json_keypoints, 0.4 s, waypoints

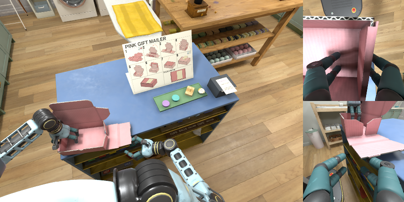R 311 -192 791, 36 86 -36, 92 -38 1, 33, tips 19 -25 131, 19 25 131, -19 25 131, -19 -25 131. L 431 98 816, 0 -2 -100, 12 99 -2, 60, tips 18 38 131, 19 -38 131, -19 -39 131, -19 38 131. Base. Camera 26 -212 1627, 53 -17 -83, -27 -96 2
{"right": {"points": [268.7, -295.0, 834.7, 286.8, -181.6, 790.8, 336.2, -201.8, 791.2], "thumb": [18.5, -24.8, 131.2], "index": [18.6, 24.8, 130.7], "middle": [-18.6, 24.8, 131.3], "ring": [-18.6, -24.8, 130.9]}, "left": {"points": [431.6, 100.8, 936.1, 435.9, 137.7, 815.3, 426.5, 58.6, 817.0], "thumb": [18.2, 38.2, 131.2], "index": [18.6, -37.6, 131.1], "middle": [-18.6, -39.1, 131.1], "ring": [-18.6, 37.6, 131.2]}, "base": [0.0, 0.0, 0.000]}

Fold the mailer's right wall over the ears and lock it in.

{"right": {"points": [297.5, -283.5, 893.9, 305.1, -174.7, 837.1, 356.8, -186.1, 847.7], "thumb": [18.5, -25.0, 131.3], "index": [18.6, 24.9, 131.0], "middle": [-18.6, 25.1, 131.3], "ring": [-18.6, -25.3, 131.5]}, "left": {"points": [430.9, 98.7, 928.1, 435.8, 138.1, 808.2, 426.7, 60.0, 807.9], "thumb": [18.2, 38.7, 131.1], "index": [18.6, -37.7, 132.1], "middle": [-18.6, -38.1, 131.2], "ring": [-18.6, 38.0, 131.2]}, "base": [0.1, 0.0, 0.000]}
